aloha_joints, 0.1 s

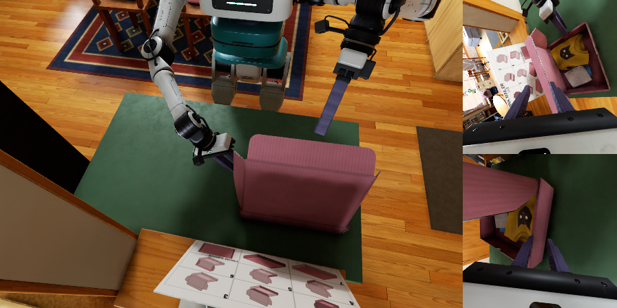R joints 73 3 -75 44 -84 67 31, 594 79 74, 1 56 -83, 3 -83 -56, 37. L joints 114 56 -86 93 89 -77 -66, 600 283 389, 60 -16 -78, -76 20 -63, 53. Torso joints 328. Base. Camera 986 180 903, -46 -15 -87, -22 97 -5
[1.982, 0.980, -1.498, 1.618, 1.560, -1.349, -1.153, 0.41, 1.279, 0.058, -1.306, 0.771, -1.461, 1.168, 0.544, 0.29, 0.328, 0.000, 0.000, 0.000]

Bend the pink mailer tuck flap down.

[1.991, 1.005, -1.512, 1.543, 1.623, -1.342, -1.304, 0.41, 1.277, 0.047, -1.316, 0.758, -1.470, 1.168, 0.545, 0.28, 0.328, 0.000, 0.000, 0.000]
